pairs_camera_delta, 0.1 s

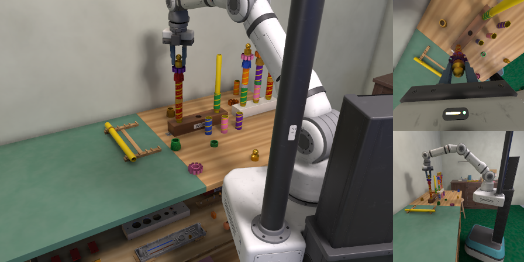R -68 -266 1364, -1 86 51, 98 12 -17, 30. Base. Camera 1547, 1 -86 -50

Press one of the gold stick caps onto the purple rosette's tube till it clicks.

position x=+0 y=+4 z=+2 grip=-9
